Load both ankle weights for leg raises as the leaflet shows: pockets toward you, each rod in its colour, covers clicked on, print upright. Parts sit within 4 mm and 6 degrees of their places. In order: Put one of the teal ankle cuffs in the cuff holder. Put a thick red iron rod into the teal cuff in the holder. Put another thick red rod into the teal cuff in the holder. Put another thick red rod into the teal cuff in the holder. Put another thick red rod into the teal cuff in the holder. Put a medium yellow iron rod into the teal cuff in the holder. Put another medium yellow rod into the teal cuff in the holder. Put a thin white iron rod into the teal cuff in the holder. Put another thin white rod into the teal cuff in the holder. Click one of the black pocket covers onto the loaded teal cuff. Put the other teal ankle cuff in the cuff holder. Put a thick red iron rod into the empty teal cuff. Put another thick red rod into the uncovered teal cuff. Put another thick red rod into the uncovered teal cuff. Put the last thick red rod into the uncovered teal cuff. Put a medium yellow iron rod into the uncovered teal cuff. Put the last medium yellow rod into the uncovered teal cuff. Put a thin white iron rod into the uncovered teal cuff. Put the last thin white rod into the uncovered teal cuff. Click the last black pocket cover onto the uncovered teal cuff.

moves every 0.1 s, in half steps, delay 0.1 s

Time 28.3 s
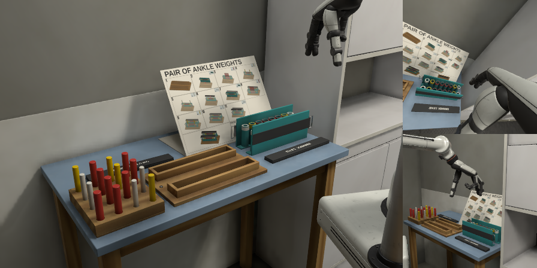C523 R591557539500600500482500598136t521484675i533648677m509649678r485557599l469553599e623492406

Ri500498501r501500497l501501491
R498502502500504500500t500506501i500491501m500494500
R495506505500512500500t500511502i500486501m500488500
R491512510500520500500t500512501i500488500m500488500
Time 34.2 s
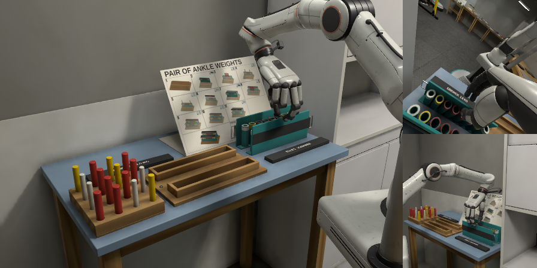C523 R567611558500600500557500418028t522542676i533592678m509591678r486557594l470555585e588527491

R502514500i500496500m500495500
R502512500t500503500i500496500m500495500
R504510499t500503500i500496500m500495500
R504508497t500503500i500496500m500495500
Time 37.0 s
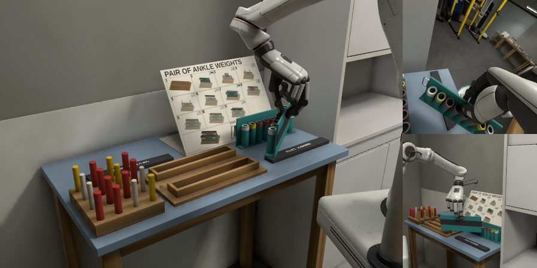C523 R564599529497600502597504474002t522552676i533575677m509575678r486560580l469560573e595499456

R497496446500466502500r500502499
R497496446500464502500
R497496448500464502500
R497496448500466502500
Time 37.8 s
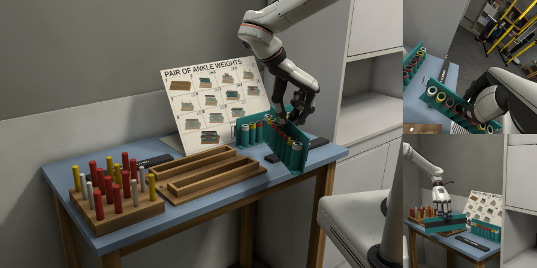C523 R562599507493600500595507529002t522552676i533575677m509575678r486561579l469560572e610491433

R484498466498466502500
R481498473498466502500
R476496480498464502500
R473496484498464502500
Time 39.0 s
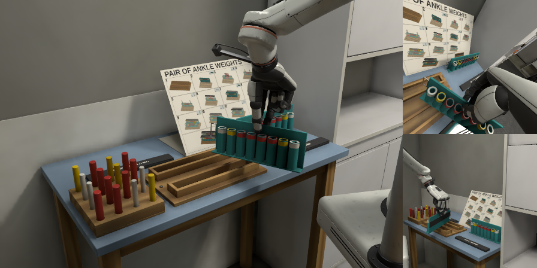C523 R538599503493599491543511590002t522552676i533575677m509575677r486561579l469560572e614490429

R444498528499464504500
R444496528499466504500
R444496528499466504500
R445496525499464504500
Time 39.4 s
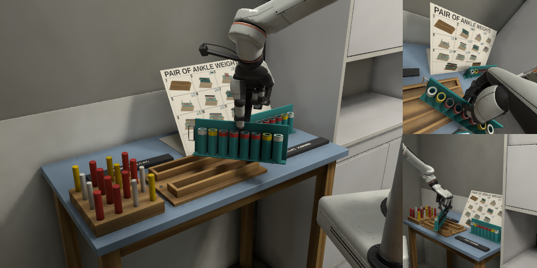C523 R525599509495599487517514598002t522552676i533575677m509575677r486561579l469560572e608491433

R446498527501464504500
R446498527501464504500
R444496528498464502500
R444496528498466502500
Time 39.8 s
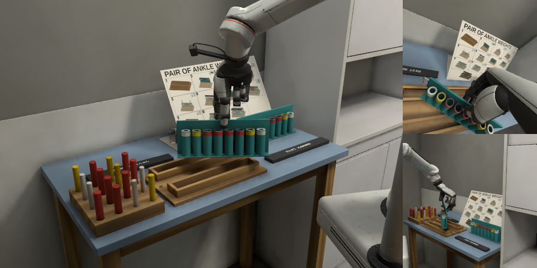C523 R514599513498599485492515599002t522552676i533575677m509575677r486561579l469560572e603492436

R446496527499466504500
R445496525499464504500
R445496525498466502500
R445498525498466502500
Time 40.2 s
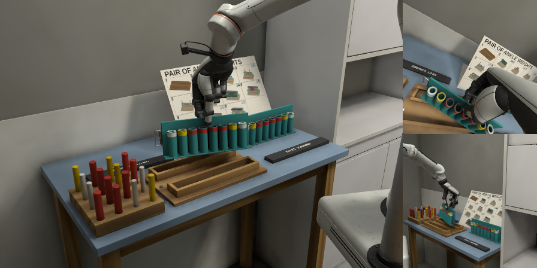C523 R500599519503599483463517591002t522552676i533575677m509575677r486561579l469560572e594496445

R447500525498468502500
R455504522498472502500
R472512513499482504500
R489518508499492504500
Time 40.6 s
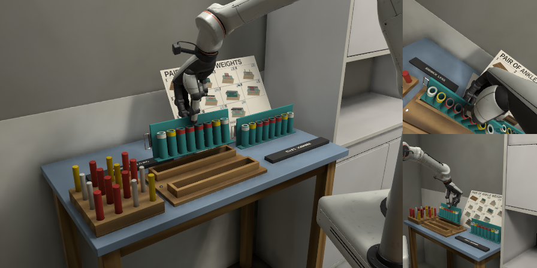C523 R490600523507598483445518582002t522552676i533575677m509575677r486561579l469560572e588499450

R498512502
hold
hold
Rt499510498i499494498
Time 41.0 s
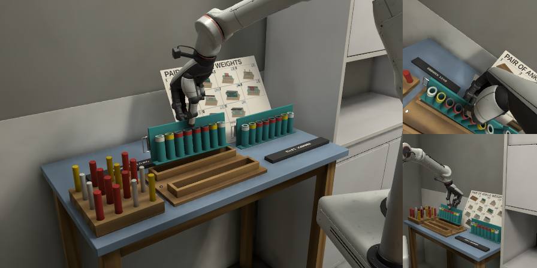C523 R489603524506598483444518581002t521552676i533575677m509575677r486561579l469560572e586500452

R504498501
R505502503494498499500
R507506505490496500500
R505508503492496501500
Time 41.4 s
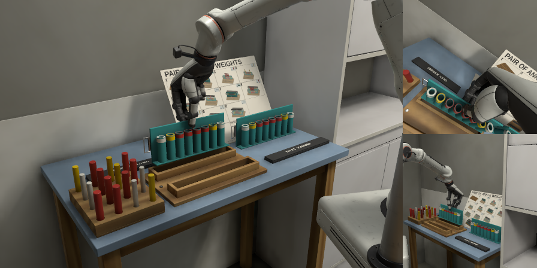C523 R489603524506598480443520580002t521552677i534575677m509575677r486561579l469560572e586501452

R504506501
R502500502
R503500506
R503498508
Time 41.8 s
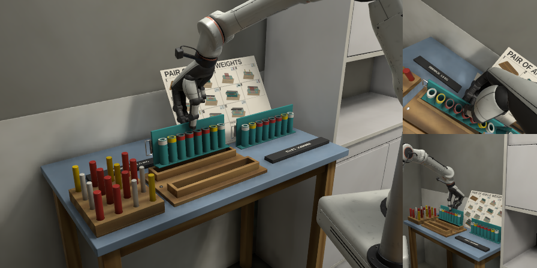C523 R490605525506597478442521578002t521552677i534575677m509575677r486561579l469560572e585502454

R505500505
R508502497505502503500
R510504488509502507500
R513504480516500510500
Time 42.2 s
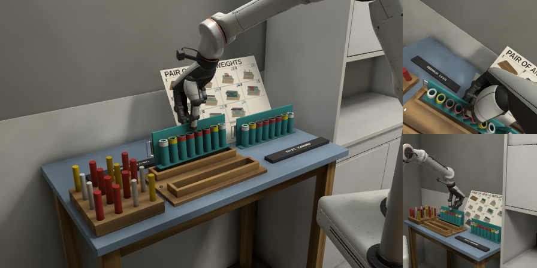C523 R491606526503598481442517580002t521552677i534574677m509575677r486561579l469560572e587501453

R516510475518500511500
R514516477514502510500
R509524482509502505500
R499532484506500497500t501511496m500497499
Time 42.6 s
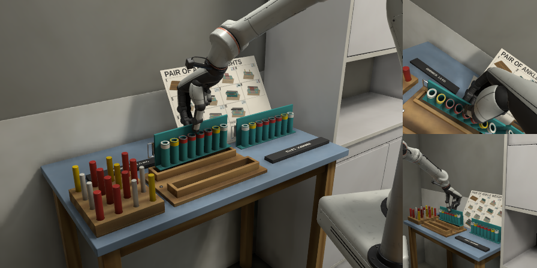C523 R492607523496600492442504581001t520551677i534574677m509574676r486561579l469560572e592497447

R493534485505500491500t503513496i499497499m499496499
R494536489503500491500
hold
hold
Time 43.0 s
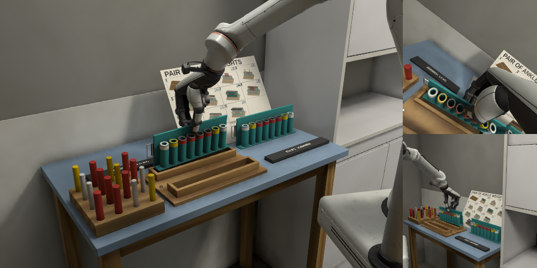C523 R491607521500600495442504581001t518552676i533574677m508575677r486561579l469560572e590497447

hold
R504522497
R504508497
R502492500
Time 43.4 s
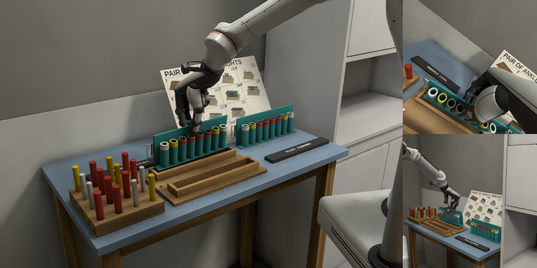C523 R491607521500600494442505581002t519552676i533574677m508575677r486561579l469560572e591497447

R502478500
R502466502t503513496i498494498m500493497
R502464502498500500500
R501478506494500499500
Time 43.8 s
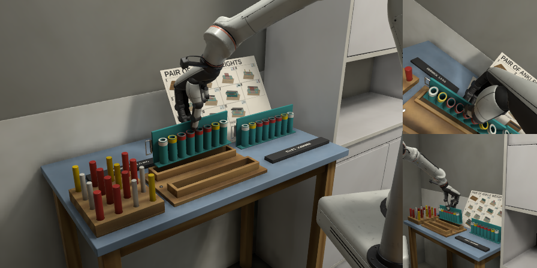C523 R491602521501600494442505581002t519552676i533575678m509575677r486561579l469560572e592497446

R499492508491500497500
R497500509489500496500
R497500509487498496500
R499500508489498496500
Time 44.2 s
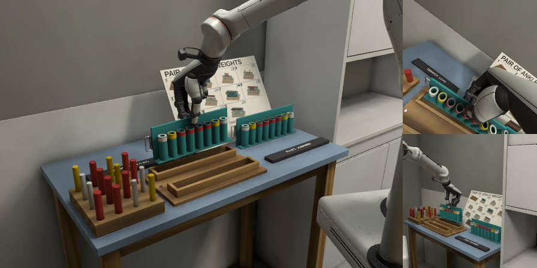C523 R491601523503599487442512580002t519552676i533575678m509575677r486561579l469560572e590498448

R499498508489500498500
R497498507489502498500
R499500506491500497500
R501498504494500499500
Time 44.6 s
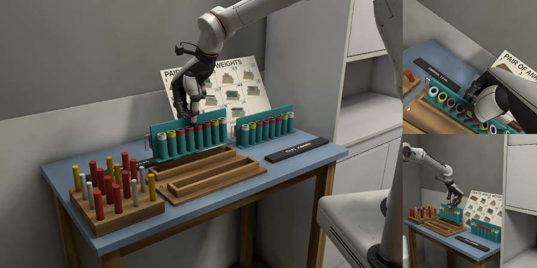C523 R490602524506598479442521579002t519552676i533575678m509575677r486561579l469560572e586501453

hold
R502496498500500500500
R502498498
R502500500t501513496
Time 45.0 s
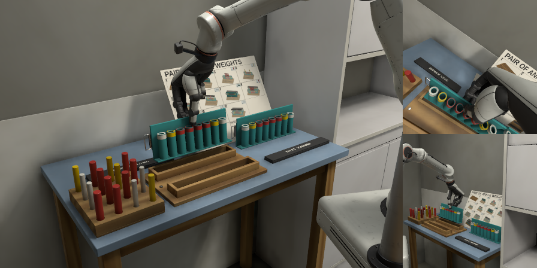C523 R490602525506597477442522579002t519552676i533575678m509575677r486561579l469560572e586501454

R502512500490498500500
R500524500482498501500
R498522502
R502510502496500501500
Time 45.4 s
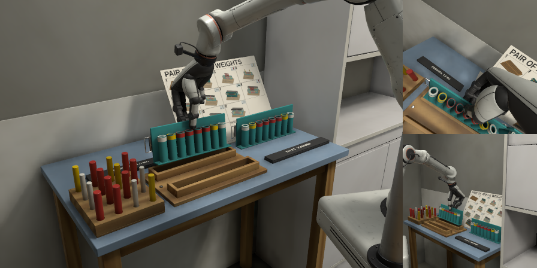C523 R489606524507595470441528576002t519552676i533575678m509575677r486561579l469560572e584503457

R504500501
R505500505
R503498508
R503498506
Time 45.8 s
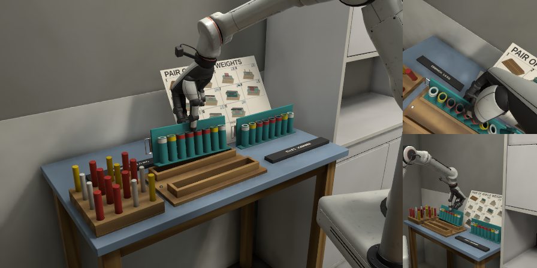C523 R490607526506595469441528576002t519552676i533575678m509575677r486561579l469560572e583504458

R506500497505500503500
R510504488509500507500
R513504482516500510500
R515508479518502511500
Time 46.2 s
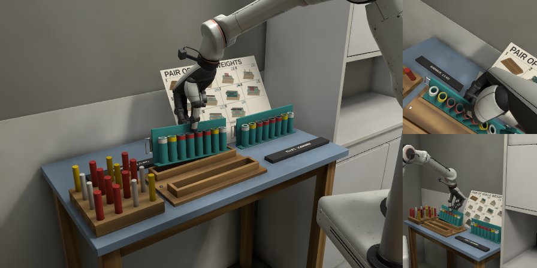C523 R491608525502597476440521578002t519552676i533575678m509575678r486561579l469560572e586501455

R513510480516502510500
R508514485511500504500
R498518488508498497500
R492518489505500493500
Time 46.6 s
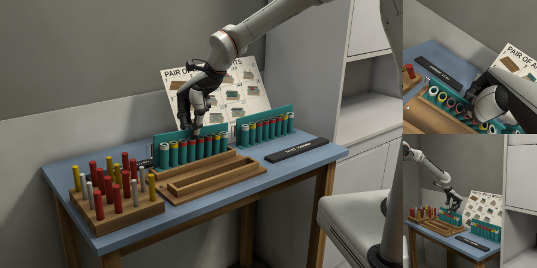C523 R491612522499599485440511579002t519552676i533575678m509575677r486561579l469560572e589499450

R495510495503500493500
R500502498502500498500
hold
hold
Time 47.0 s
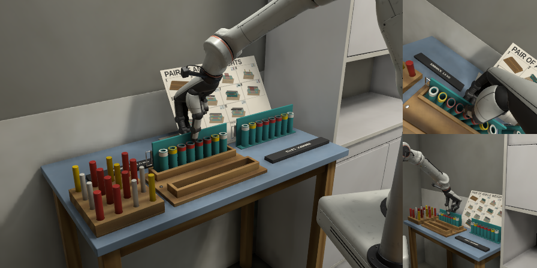C523 R491613521501599486441512580002t519552676i533575678m509574677r486561579l469560572e587500451

Rt501509497i500495498m500495498
R502498498t500503499i500498499m500498499
R502496498t500499500i500501500m500501500
R502492500t500499500i499502500m500502500
R502474500t500499500i499502500m500502500
R497454496500498500500t500498500i500503500m500503500
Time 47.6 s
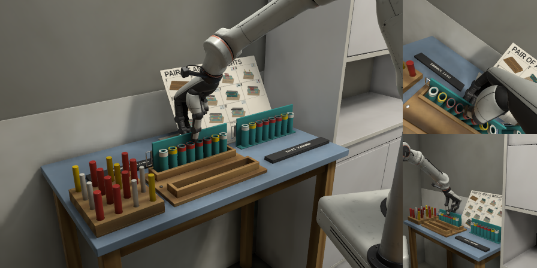C523 R491612521501599486441512580005t519550676i533577678m509576678r486561579l469560572e588499450

R470454477504490501500t501495500i500507500m500507500r500499502l500499502
R436464454506484501500t501493500i501511500m500511500l500500504
R417478441506480501500t502496500r500497508l500498505
R415490439508476501500r500498505l501497508
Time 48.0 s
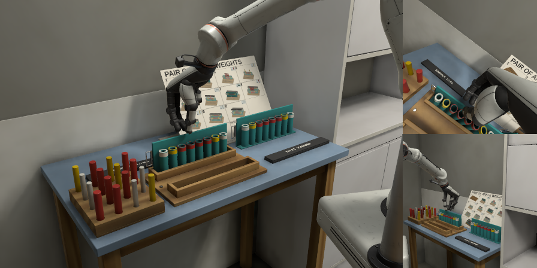C523 R481604515502599489434509575020t520544676i533586678m509585677r486560582l468559575e585500447

R413496438509476503500t501501500r500496506
R410498436507476505500m500501500r500497505l501500504
R415500439507478505500l501500502
R417504441507478505500r500500503l501500502
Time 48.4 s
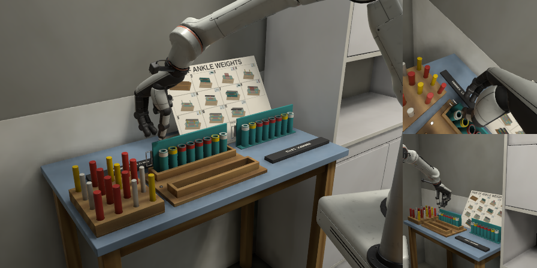C523 R462603502502600496422504562023t521544676i534589678m509588677r486555590l469557582e576504446

R428518447505480505500r500501502
R444532459503484506500r500501502l501499501
R470540477r500501502l500499501
R493538493500498502500
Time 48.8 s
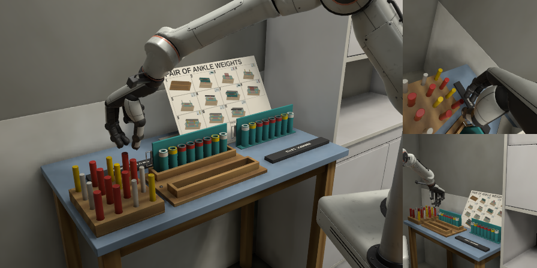C523 R448607492501600500414501552023t521544676i534589678m509589677r486556592l470556584e570508445

R502524500
hold
R502498500
hold
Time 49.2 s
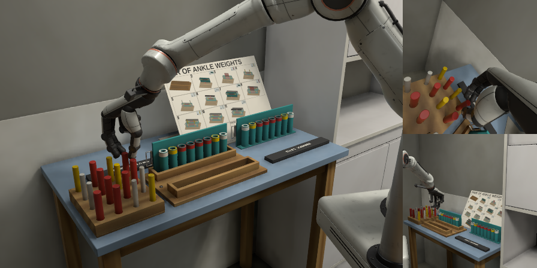C523 R446613491501600500414501551023t521544676i534589678m509589677r486557594l469555585e567509445

Rt501502500i500498500m500498500
R502498500500500502500t501504500i500496500m500496500
R504500499t500504500
R504502499t500504500i500496500m500496500
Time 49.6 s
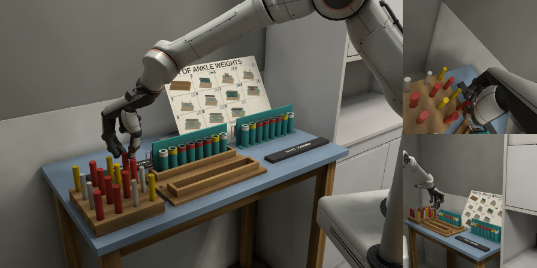C523 R446613491500600500414500551018t521547676i534586678m509586678r486557594l469555585e568509445

Rt500504500i500496500m500496500
Rt500504500i500496500m500496500
Rt500499500i500498500m500496500
Ri500501500m500499500
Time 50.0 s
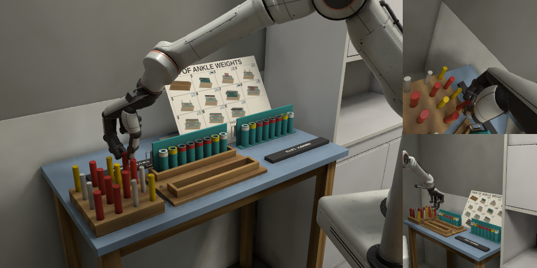C523 R447614491500600500414500551011t521550677i534582678m509582678r486557594l469555585e568509445

Rt500505498i499498499r500501499l501500499
Rt501510498i499496499m500499499r500501496l501501497
Rt500507499i499496499m500498499r500500496l501501496
Rt501506499m500497498r500500496l501501496
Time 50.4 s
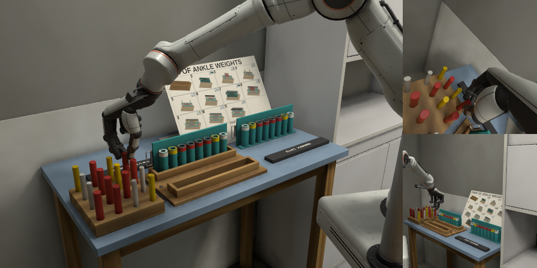C523 R447614491500600500414500551009t521552676i534582678m509581678r486557590l470556582e568509445

R502496498t501506498i499495498m500496498r500500496l501501496
R502478498t501507498r500500496
R502452500r499501496l500501497
R506422501t501509498i499494499r499501496l500501497
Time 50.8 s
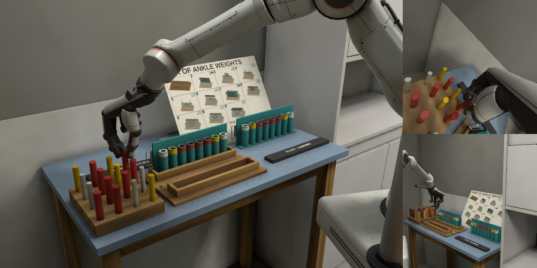C523 R447611491500600500414500551009t521551676i534582678m509580677r486557586l470557578e568509445

R512404502t501510497m499496498r500501496l500501497
R531400505i499493498r500501496l500501497
R554414509500500500500t501510497l500501497
R580444515m500496499r499502498
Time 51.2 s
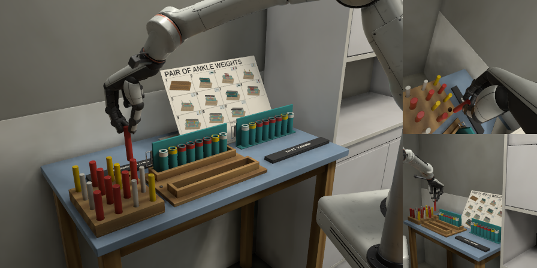C523 R453590492499600501414499551007t521552676i534582678m508580677r486558581l469559574e579501442

R595478523500500500500
R599496534500500500500
R599498546500500502500r500502499
R590500556
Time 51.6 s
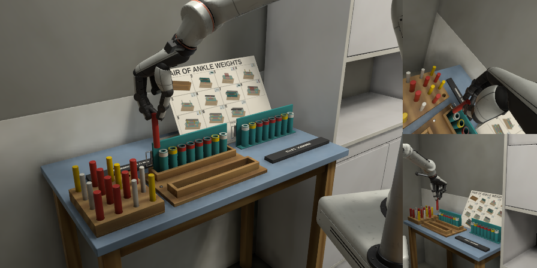C523 R471587498498600501414497551007t521552676i534582678m509579677r486560580l469559573e591496440

R575500559
R552508546
R531512525
R513510508
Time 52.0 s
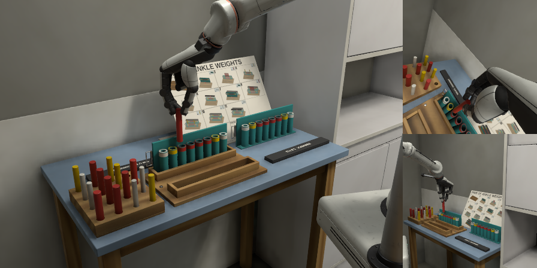C523 R485588509497600501414497551007t521552676i534582678m509579677r486561579l469559572e599493440

R504500501502500500500
hold
hold
R500502502
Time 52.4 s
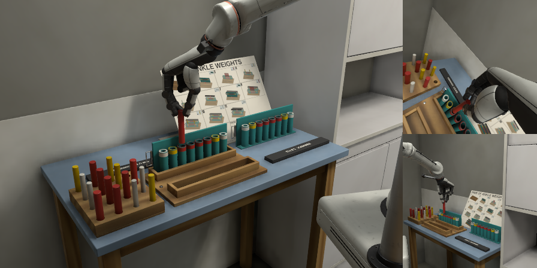C523 R485589510497600501414497551007t521552676i534582678m509579677r486561579l469559572e599493440

R499506504
R500508502
R502508500
R502512500
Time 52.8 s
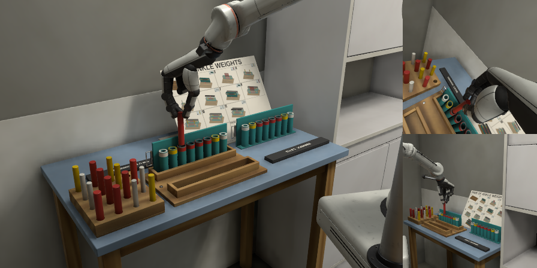C523 R485592510497600502414497551007t521552676i534582678m509579677r486561579l469559572e598494441

R502522500
R504536497
R503548495502500502500
R504550497
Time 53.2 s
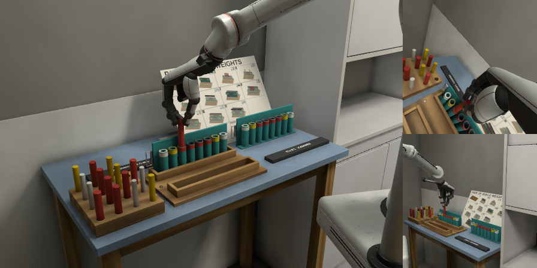C523 R485598510497600502414497551007t521552676i534582678m509579677r486561579l469559572e597494442

R504542497
R502522500
hold
hold
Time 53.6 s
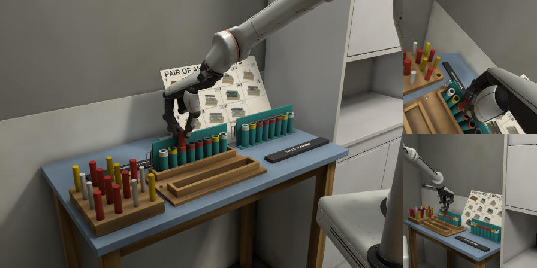C523 R485606510497600502414496550007t521552676i534582678m509579677r486561579l469559572e594496444

Ri498493497m500498499
hold
hold
Rt501505499i499496499m500499500
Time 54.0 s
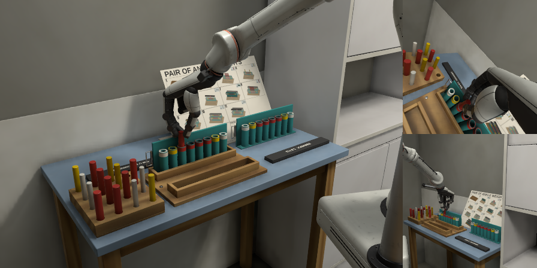C523 R485606510497600503414496551007t521552676i534582678m509580677r486561579l469559572e594496444

Rt500499500i501500500m500499500
R502494498i500501500m500501500
R501492496t500499500i500501500m500502500
R492488487500502500500t500498500i500503500m500504500r500499501l500499501
